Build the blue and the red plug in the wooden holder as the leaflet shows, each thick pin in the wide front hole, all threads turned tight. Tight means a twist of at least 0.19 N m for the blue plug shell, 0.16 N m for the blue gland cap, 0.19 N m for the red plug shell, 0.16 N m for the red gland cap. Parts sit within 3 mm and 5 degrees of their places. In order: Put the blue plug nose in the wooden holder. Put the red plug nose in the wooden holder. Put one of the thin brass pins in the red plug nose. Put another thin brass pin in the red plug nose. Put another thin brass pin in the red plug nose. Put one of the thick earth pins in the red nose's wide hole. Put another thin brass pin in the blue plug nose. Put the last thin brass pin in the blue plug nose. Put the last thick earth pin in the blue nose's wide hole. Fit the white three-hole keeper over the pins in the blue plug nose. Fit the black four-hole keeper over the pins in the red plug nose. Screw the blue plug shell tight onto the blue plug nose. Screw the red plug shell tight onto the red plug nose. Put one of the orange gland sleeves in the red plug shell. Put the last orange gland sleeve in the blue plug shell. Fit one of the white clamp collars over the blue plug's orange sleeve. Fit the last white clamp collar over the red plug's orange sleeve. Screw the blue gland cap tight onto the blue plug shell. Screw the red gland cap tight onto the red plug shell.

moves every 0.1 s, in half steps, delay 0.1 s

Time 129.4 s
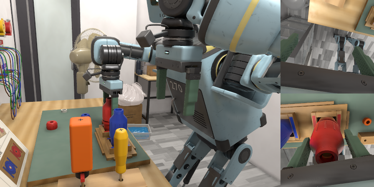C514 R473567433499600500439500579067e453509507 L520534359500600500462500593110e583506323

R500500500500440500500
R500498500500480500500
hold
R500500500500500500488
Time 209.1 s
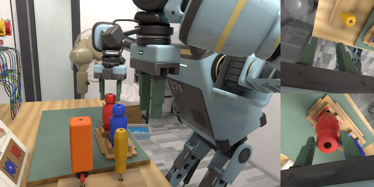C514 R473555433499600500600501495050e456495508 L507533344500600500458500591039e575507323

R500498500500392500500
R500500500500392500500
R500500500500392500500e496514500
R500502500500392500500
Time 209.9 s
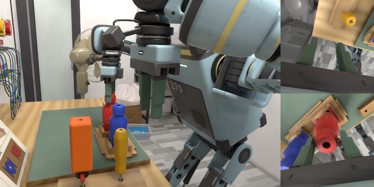C514 R473555433499600500497500600050e454503508 L507533344500600500458500591039e575507323

R500500498500478500500
hold
R500500500500500500487
hold
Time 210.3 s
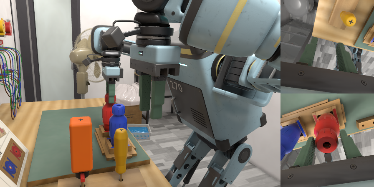C514 R473555433499600500470500595050e454504507 L507533344500600500458500591039e575507323

hold
hold
hold
hold
R500500500500504500500
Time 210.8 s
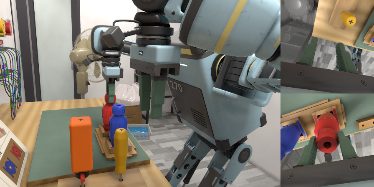C514 R473555433499600500470500595041e454504507 L507533344500600500458500591039e575507323

R500504500500516500495
R500506500500536500500
R500508500500566500500
R500508500500590500500e502484504
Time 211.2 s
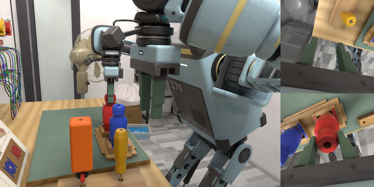C514 R473555433499600500483500599041e454503507 L507533344500600500458500591039e575507323

R500508500500604500500
R500508500500606500500
R498506500500606500500
R498506502500606500500
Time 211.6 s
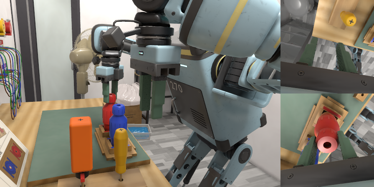C514 R473555433500600500561500579041e455499507 L507533344500600500458500591039e575507323

R500506502500606502500e504482504
R500506500500606502500
R498506500500606500500
R498506500500606500500e506480502
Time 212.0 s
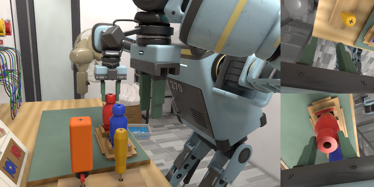C514 R473555433500600500599500512041e455496507 L507533344500600500458500591039e575507323

R498506502500606502500
R500506502500604502500
R498506502500606500500
R498506500502608500500e510476494
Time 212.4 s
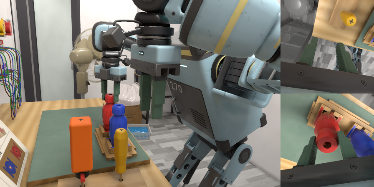C514 R473556433500600499584500446041e457492508 L507533344500600500458500591039e575507323

R498506500502606500500
R500506502502606502500
R500506502502604502500
R498506502502604500500e514472495
